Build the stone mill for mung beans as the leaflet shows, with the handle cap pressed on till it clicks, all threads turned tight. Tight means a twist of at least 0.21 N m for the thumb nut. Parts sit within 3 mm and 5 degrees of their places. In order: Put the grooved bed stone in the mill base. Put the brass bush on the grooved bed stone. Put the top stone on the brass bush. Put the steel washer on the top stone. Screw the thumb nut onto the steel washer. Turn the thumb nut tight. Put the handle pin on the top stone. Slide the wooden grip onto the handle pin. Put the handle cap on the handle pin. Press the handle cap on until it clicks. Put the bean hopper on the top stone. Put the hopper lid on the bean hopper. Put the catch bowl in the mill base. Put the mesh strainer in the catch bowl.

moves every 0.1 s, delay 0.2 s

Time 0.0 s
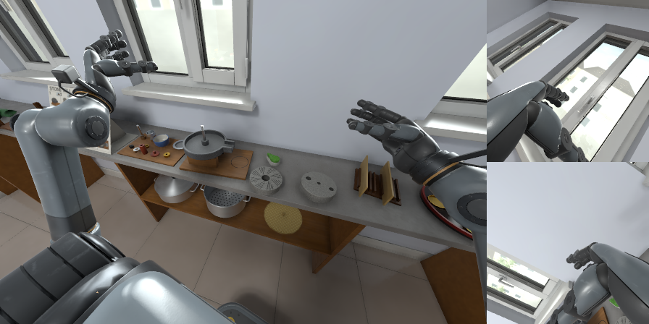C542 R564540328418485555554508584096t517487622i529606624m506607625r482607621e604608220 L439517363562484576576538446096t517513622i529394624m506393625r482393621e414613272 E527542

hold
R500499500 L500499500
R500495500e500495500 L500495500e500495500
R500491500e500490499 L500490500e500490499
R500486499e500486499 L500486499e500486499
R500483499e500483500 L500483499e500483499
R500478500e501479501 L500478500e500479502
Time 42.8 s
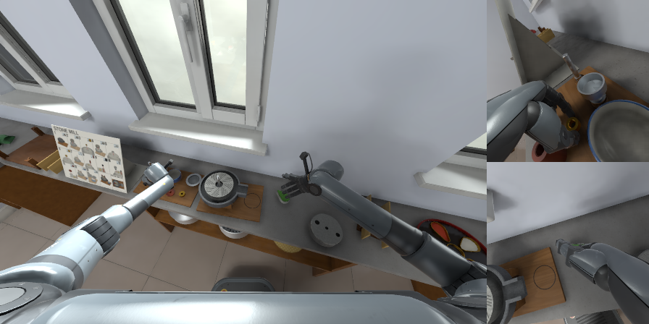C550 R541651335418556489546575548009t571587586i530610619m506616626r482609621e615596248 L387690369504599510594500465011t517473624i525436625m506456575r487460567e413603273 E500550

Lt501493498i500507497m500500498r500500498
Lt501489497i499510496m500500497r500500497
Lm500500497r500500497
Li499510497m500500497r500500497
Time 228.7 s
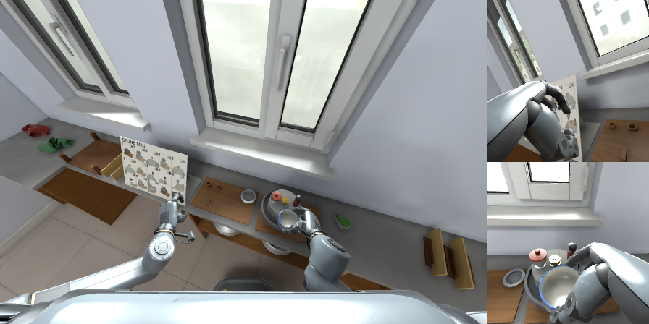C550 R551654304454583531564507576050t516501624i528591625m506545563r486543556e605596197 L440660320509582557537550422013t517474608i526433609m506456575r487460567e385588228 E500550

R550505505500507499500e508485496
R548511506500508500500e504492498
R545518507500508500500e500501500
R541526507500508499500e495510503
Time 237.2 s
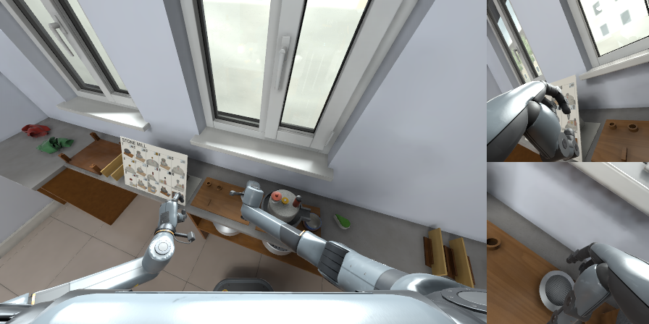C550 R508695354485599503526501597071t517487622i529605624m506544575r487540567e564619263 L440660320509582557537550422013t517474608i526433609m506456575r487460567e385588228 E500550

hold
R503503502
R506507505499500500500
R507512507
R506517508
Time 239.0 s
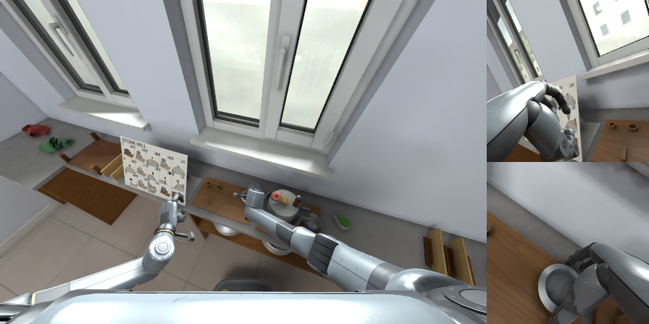C550 R510706358485599503526501597065t517489622i528597625m506544575r487540567e558617268 L440660320509582557537550422013t517474608i526433609m506456575r487460567e385588228 E500550

Ri500495500
Ri500495500
Rt500501501i500498500
Rt500505501i500494501m500500498r500500498
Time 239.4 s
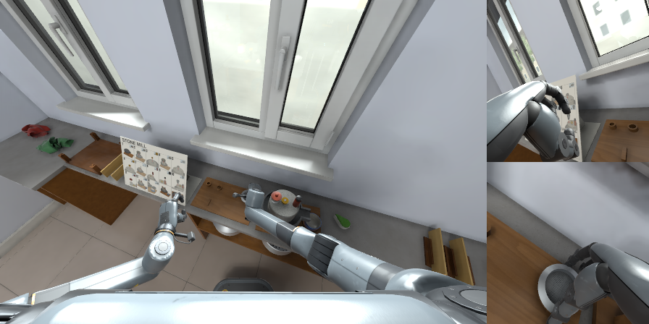C550 R510706358485599503526501597058t517494623i528593625m506544575r487540567e558617268 L440660320509582557537550422013t517474608i526433609m506456575r487460567e385588228 E500550

Rt500509502i499491501m500500497r500500497
Rm500500497r500500497
Rt500511502i499489500m500500497r500500497
Rt501511502m500500497r500500497
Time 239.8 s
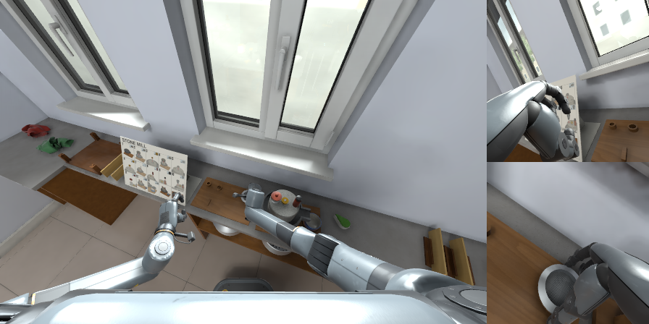C550 R511707358485599503526501597056t516495624i528591625m506544573r487540564e558617268 L440660320509582557537550422013t517474608i526433609m506456575r487460567e385588228 E500550

Rm500500497r500500497
Rm500500497r500500497
R500499500
R500492500m500500497r500501497
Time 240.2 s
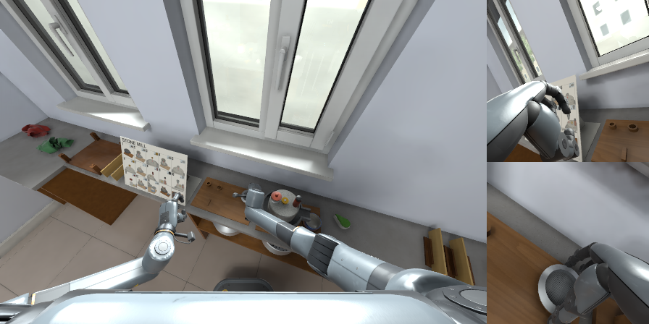C550 R511707358485599503526501597056t516495624i528591625m506544569r487540561e558617268 L440660320509582557537550422013t517474608i526433609m506456575r487460567e385588228 E500550

R500484499
R499476493t502510502m500500497
R497471486m500501498r500501499e521505486
R494469474
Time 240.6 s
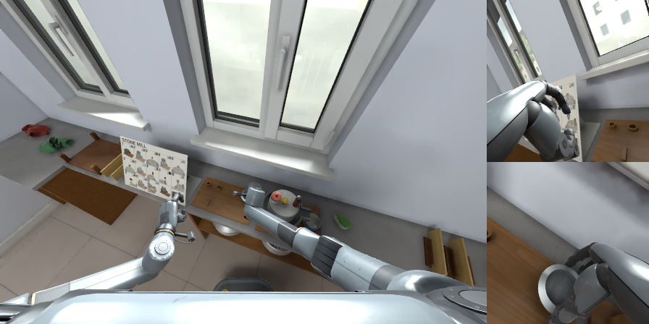C550 R510702357485599503526501597056t516495624i528591625m506544566r487541558e560618266 L440660320509582557537550422013t517474608i526433609m506456575r487460567e385588228 E500550

R491469463500501500500
R493470458
R496469458500501500500
R503469458499501500500e519503470
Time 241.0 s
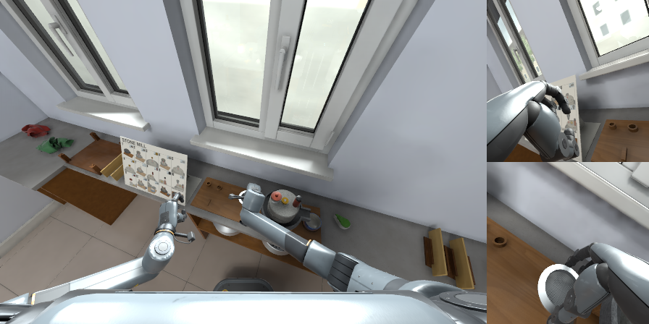C550 R508688345485599503527501596056t517495624i528591625m506545564r487542557e569621257 L440660320509582557537550422013t517474608i526433609m506456575r487460567e385588228 E500550

R511470460499501500500e523500471
R519472462499501499500e525497469
R525473464500501499500e526494468
R529474466500502500500e528490467
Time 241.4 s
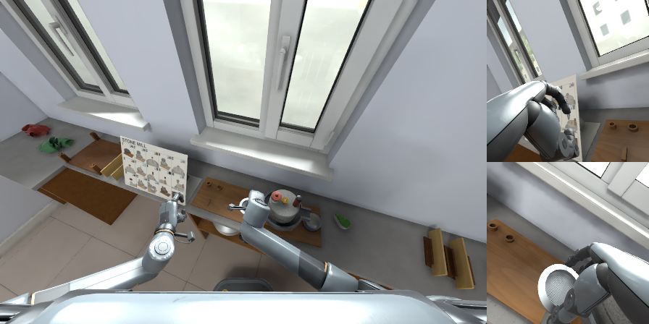C550 R511674327485599503528501596056t517495624i528591625m506545564r487542557e578622243 L441660320509582557537550422013t517474608i526433609m506456575r487460567e385588228 E500550

R533475467
R537479470499501500500
R541482474
R545488479500501500500e534472471
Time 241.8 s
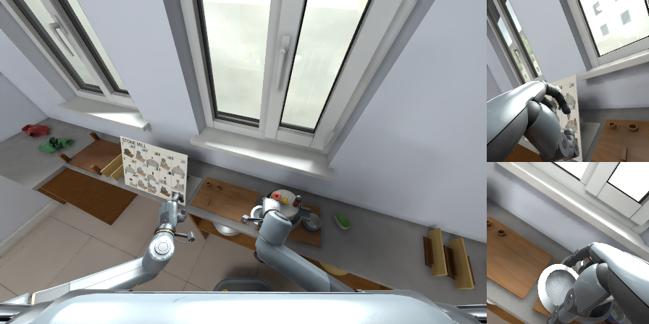C550 R525663312485599504530501595056t517495624i528591625m506545564r487542557e590618228 L440660320509582557537550422013t517474608i526433609m506456575r487460567e385588228 E500550

R549494483500502499500e535467473
R550500489e531465477
R551504494500501500500e528463481
R551508499500501500500
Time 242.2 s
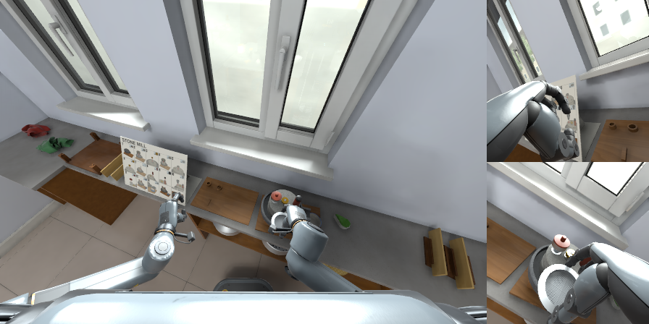C550 R545658304485599504533501595056t517495624i528591625m506545564r487542557e605606214 L440660320509582557537550422013t517474608i526433609m506456575r487460567e385588228 E500550

R551511501
R552512502500502499500
R551513502e513475495
R549516505500501500500
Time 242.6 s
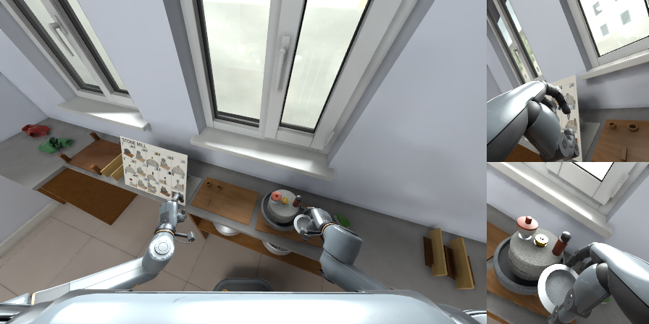C550 R568662303485599504534502594056t517495624i528591625m506545564r487542557e616590207 L440660320509582557537550422013t517474608i526433609m506456575r487460567e385588228 E500550

R548520509500501500500
R542525513500502499500
R537530518
R531534522500501500500
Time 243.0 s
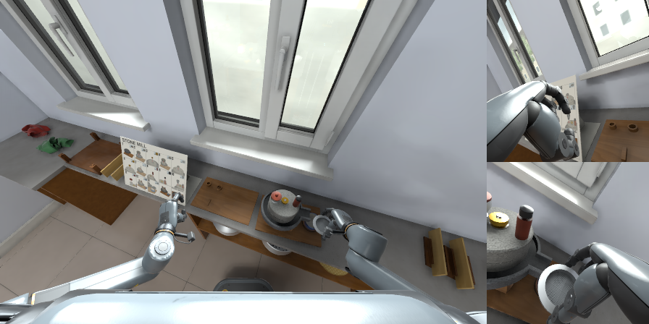C550 R589670306485599504536502593056t517495624i528591625m506545564r487542557e620582207 L440660320509582557537550422013t517474608i526433609m506456575r487460567e385588228 E500550

R524535523500502500500
R510533519
R496528514e488523516
R489518509e490517511
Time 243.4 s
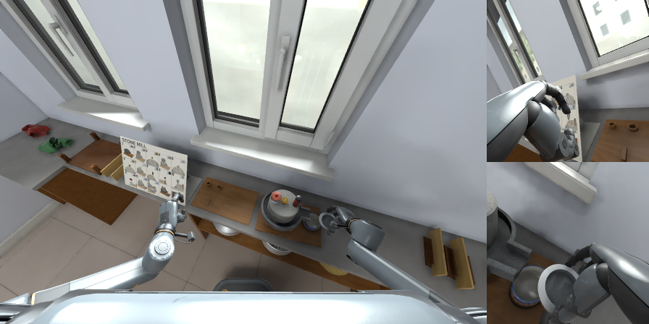C550 R601685315485599504538502593056t517495624i528591625m506545564r487542557e618590214 L440660320509582557537550422013t517474608i526433609m506456575r487460567e385588228 E500550

R489510505
R493504501
hold
R500500500
